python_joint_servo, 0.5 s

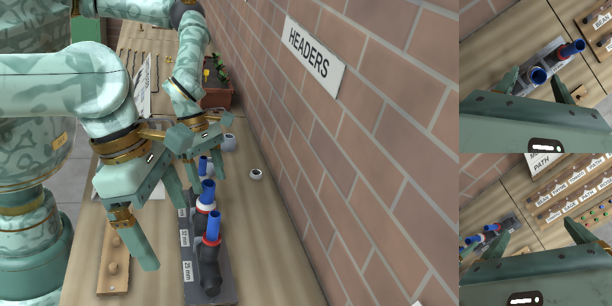R joints 124 62 -118 110 -120 79 27, 518 -327 305, 43 -1 -90, 0 -100 1, 110. L joints 93 14 -106 93 -136 69 43, 518 -22 163, 40 -22 -89, -47 -88 0, 66. Torso joints 397. Base. Camera 630 -683 672, -10 84 -54, 97 19 12
right.servo_j([2.161, 1.077, -2.055, 1.918, -2.089, 1.384, 0.467])
right.gripper.move(0.110)
left.servo_j([1.621, 0.247, -1.843, 1.631, -2.376, 1.209, 0.750])
left.gripper.move(0.066)
torso.move(0.397)
base.move(0.000, 0.000, 0.000)

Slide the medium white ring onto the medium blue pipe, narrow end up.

right.servo_j([2.158, 1.079, -2.056, 1.919, -2.090, 1.382, 0.469])
left.servo_j([1.679, 0.443, -1.843, 1.630, -2.292, 1.197, 0.689])
left.gripper.move(0.067)
torso.move(0.398)
